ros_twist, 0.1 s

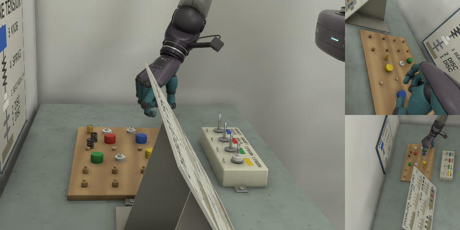R 490 -38 67, 0 1 -100, 64 77 1, 18, tips 17 24 106, 17 70 108, 7 43 74, -10 40 66, -21 39 59. Base. Camera 511 1062 423, -4 -95 -30, -100 3 5

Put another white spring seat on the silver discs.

twist: {linear: {x: 0.154, y: -0.154, z: -0.069}, angular: {x: 0.00, y: 0.00, z: 0.00}}
gripper: {position: 0.018}
thumb: {thumb_x: 0.000, thumb_y: 0.000, thumb_z: 0.000}
index: {index_x: 0.000, index_y: 0.000, index_z: 0.000}
middle: {middle_x: 0.000, middle_y: 0.000, middle_z: 0.000}
ring: {ring_x: 0.000, ring_y: 0.000, ring_z: 0.000}
little: {little_x: 0.000, little_y: 0.000, little_z: 0.000}
cmd_vel: {linear: {x: 0.000, y: 0.000}, angular: {z: 0.00}}
